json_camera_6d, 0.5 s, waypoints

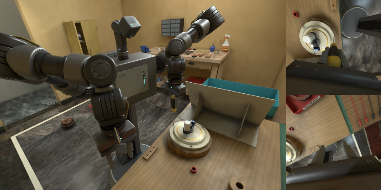R -70 205 442, 8 88 47, -82 32 -47, 56. L 168 48 738, 8 87 48, -48 -39 79, 29. Base. Camera 634, -7 -87 -48
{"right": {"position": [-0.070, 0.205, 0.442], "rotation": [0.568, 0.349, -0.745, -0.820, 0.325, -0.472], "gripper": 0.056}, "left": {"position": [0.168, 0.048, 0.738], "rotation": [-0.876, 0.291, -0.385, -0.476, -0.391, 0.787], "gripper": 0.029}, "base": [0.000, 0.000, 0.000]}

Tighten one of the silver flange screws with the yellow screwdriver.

{"right": {"position": [-0.069, 0.206, 0.442], "rotation": [0.568, 0.350, -0.745, -0.819, 0.325, -0.472], "gripper": 0.056}, "left": {"position": [0.168, 0.052, 0.736], "rotation": [-0.775, -0.254, 0.579, 0.628, -0.414, 0.659], "gripper": 0.000}, "base": [0.000, 0.000, -0.001]}
